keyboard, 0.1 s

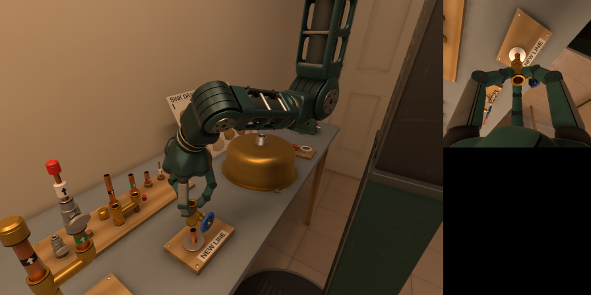R -66 330 382, 0 100 0, 80 0 -60, 18, tips 0 -15 151, 15 9 151, -17 10 152. Base. Camera 467, 0 44 90, 100 -1 0

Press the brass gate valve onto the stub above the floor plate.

> z14 thumb 0 -1 0
